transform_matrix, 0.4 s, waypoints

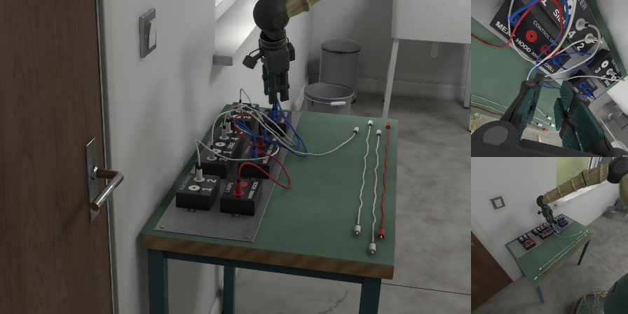R 837 -227 194, -8 -34 -94, 33 -90 30, 28. Camera 845 1581 802, 5 -91 -40, -100 -6 2
matrix: 0.941 0.329 -0.083 0.837 0.283 -0.896 -0.343 -0.227 -0.187 0.299 -0.936 0.194; gripper: 0.028

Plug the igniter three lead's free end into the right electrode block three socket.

matrix: 0.746 0.618 -0.248 0.749 0.404 -0.717 -0.569 -0.310 -0.529 0.324 -0.784 0.198
